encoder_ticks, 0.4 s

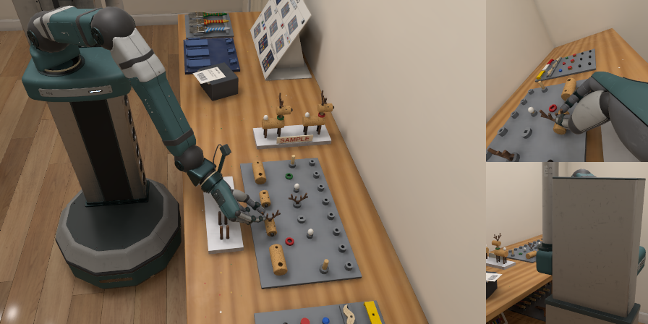R joints -44 64 85 -34 75, 569 549 886, 6 87 -49, 99 -11 -7, 0, tips 15 37 124, 17 58 125, 7 45 63. Torso joints 673. Base. Camera 1190 408 1707, -70 10 -71, 12 99 2
1543,2780,3017,1663,2902,0,15,37,124,17,58,125,7,45,63,673,0,0,2048

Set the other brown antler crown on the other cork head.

1527,2719,3070,1659,2892,11,15,29,124,16,65,125,6,44,71,673,0,0,2048
